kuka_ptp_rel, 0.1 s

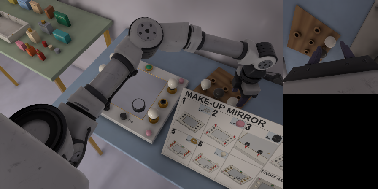R joints -1 103 112 70 69 74 -5, 777 -332 111, 0 -1 -100, -86 -51 0, 61. Torso joints 668. Base. Camera 239 -264 787, 44 33 -83, 52 -85 -6

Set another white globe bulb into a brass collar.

PTP_REL {A1 -0.30, A2 -0.33, A3 0.29, A4 0.56, A5 0.35, A6 -0.59, A7 -0.24}
